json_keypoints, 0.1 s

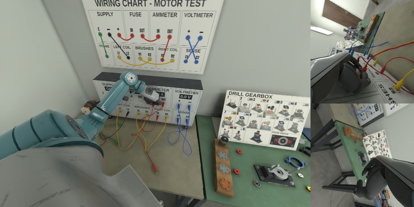R 374 -372 163, 30 -25 -92, 66 75 1, 11, tips 18 28 106, 17 66 108, 6 43 74. L 463 447 181, 36 19 -91, -47 88 0, 0, tips 24 -38 105, 19 -58 107, 7 -45 63. Base. Head 46 40. Camera 94 59 633, 53 55 -64, 72 -70 0
{"right": {"points": [337.7, -341.9, 273.2, 363.6, -384.2, 162.8, 384.1, -360.7, 163.0], "thumb": [17.9, 28.2, 106.4], "index": [17.4, 65.7, 107.8], "middle": [6.4, 43.0, 73.6]}, "left": {"points": [419.6, 423.9, 290.6, 458.1, 455.4, 180.9, 467.5, 437.7, 180.9], "thumb": [24.2, -37.6, 105.0], "index": [19.0, -57.6, 107.4], "middle": [6.6, -44.6, 62.7]}, "base": [0.0, 0.0, 0.000], "head": [0.798, 0.701]}

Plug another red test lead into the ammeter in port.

{"right": {"points": [340.0, -340.4, 272.9, 365.6, -382.9, 162.5, 386.1, -359.3, 162.7], "thumb": [18.4, 28.3, 106.7], "index": [17.4, 65.7, 107.1], "middle": [6.3, 43.3, 73.5]}, "left": {"points": [428.1, 432.6, 291.2, 467.3, 464.8, 182.0, 476.7, 447.1, 182.0], "thumb": [21.1, -60.4, 88.4], "index": [23.7, -34.0, 89.8], "middle": [6.6, -44.7, 62.6]}, "base": [0.2, 0.1, 0.000]}
